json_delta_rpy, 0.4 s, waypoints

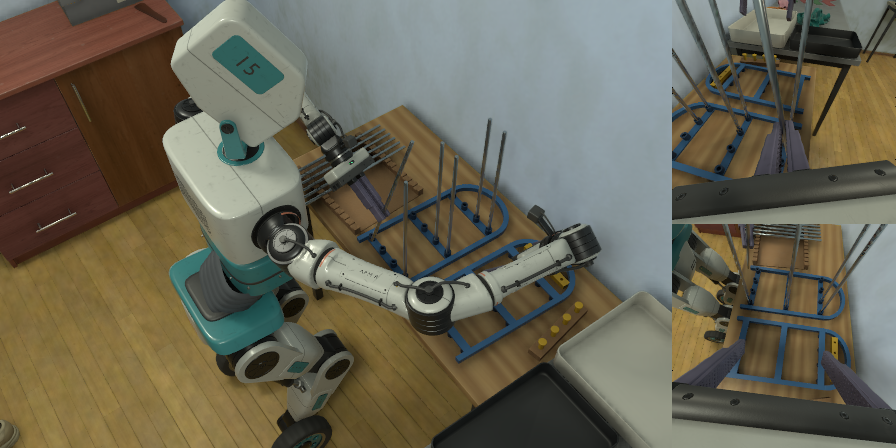R 476 -444 958, 2 54 -84, 100 -4 -1, 128. L 349 -115 887, 14 -79 -60, -94 -29 16, 8. Base. Camera -246 -1008 2189, 29 56 -78, 84 -54 -8

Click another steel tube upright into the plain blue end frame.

{"right": {"position": {"x": -0.4, "y": 0.0, "z": 0.1}}, "left": {"position": {"x": -1.7, "y": -40.6, "z": -6.3}, "rotation": {"roll": -7.7, "pitch": -10.1, "yaw": -8.4}, "grip": 0.00}, "base": {"forward": 0.0, "left": 0.1, "turn_left": 0.0}}
